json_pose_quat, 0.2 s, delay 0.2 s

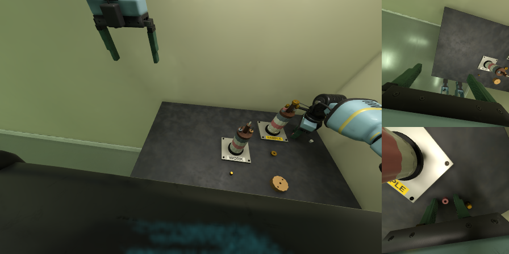R 576 -475 14, 0 0 -100, 86 -51 0, 38. L 484 217 395, 0 0 -100, 0 -100 0, 110. Base. Camera 126 10 555, 61 8 -79, 13 -99 0
{"right": {"position": [0.576, -0.475, 0.014], "rotation": [0.002, 0.868, 0.496, 0.000], "gripper": 0.038}, "left": {"position": [0.484, 0.217, 0.395], "rotation": [0.000, 1.000, 0.001, 0.000], "gripper": 0.110}, "base": [0.000, 0.000, 0.000]}

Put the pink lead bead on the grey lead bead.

{"right": {"gripper": 0.000}}
